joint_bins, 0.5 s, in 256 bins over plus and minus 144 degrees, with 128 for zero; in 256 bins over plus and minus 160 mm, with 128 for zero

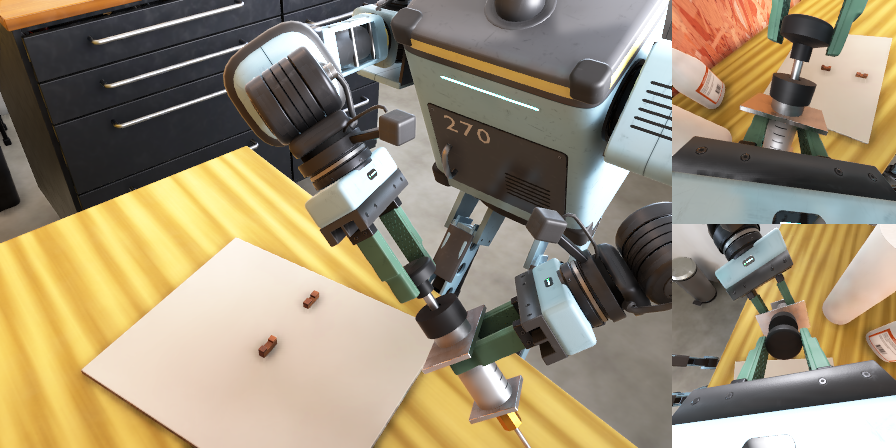R joints 125 -5 -70 46 -68 76 -58, 581 157 235, -4 70 -72, 94 27 20, 44. L joints -37 116 68 111 104 -34 151, 577 221 169, 56 -59 -58, -82 -43 -37, 38. Torso joints 414. Base. Camera 947 381 648, -58 -51 -63, -66 75 -1

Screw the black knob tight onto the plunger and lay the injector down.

129 128 125 128 131 127 166 91 128 128 128 128 128 128 128 66 128 128 128 128
